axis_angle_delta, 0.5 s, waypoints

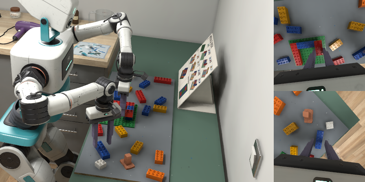R 352 -278 60, 0 0 -100, -85 -53 0, 48. L 407 -49 70, 0 0 -100, 2 -100 0, 30. Base. Camera 517 -1508 1024, -3 87 -50, 99 9 9

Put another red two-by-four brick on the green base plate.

right position: 0.0 0.0 0.0
left position: -0.2 -0.4 -0.9; rotation: 0.05 -0.04 -1.00 1.1; gripper: 2.0
base: 0.0 0.0 0.0
